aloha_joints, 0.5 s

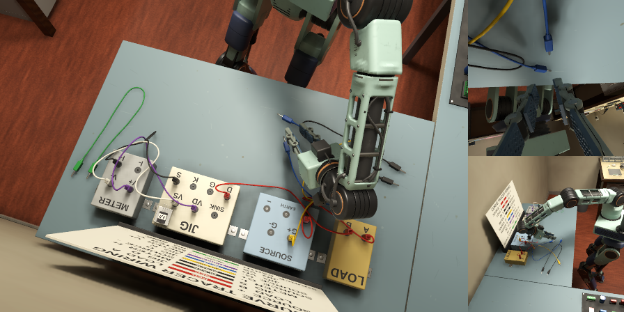R joints -53 71 -20 59 7 100 -18, 372 267 882, -45 -62 -64, 80 -59 0, 26. Torso joints 389. Base. Camera 729 342 1772, -23 -18 -95, -58 81 -1
[-0.922, 1.246, -0.348, 1.034, 0.115, 1.752, -0.311, 0.19, 0.389, 0.000, 0.000, 0.000]

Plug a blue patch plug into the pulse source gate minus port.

[-0.856, 1.323, -0.344, 0.859, 0.158, 1.857, -0.260, 0.19, 0.389, 0.000, 0.000, 0.000]
